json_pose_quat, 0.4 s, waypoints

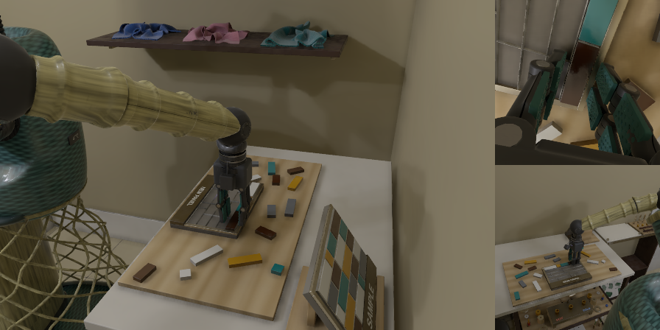R 686 -166 54, -1 0 -100, 99 -17 -1, 36. Base. Camera 835 -987 617, -12 88 -46, 99 13 -2
{"arm": {"position": [0.686, -0.166, 0.054], "rotation": [0.004, -0.764, -0.645, 0.002], "gripper": 0.036}, "base": [0.000, 0.000, 0.000]}

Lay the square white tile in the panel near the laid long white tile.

{"arm": {"position": [0.671, -0.202, 0.074], "rotation": [0.003, -0.734, -0.679, 0.002]}}
